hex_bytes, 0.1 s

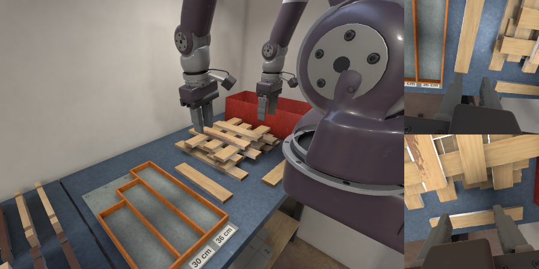R 237 276 723, 1 100 0, 70 0 71, 63. L 0 232 527, 10 99 10, 70 -14 70, 28. Base. Camera 456, -1 44 90, 100 2 0

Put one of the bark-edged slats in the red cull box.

91A7488768048037E75467DD7E48097507FF7FDB4B800800800
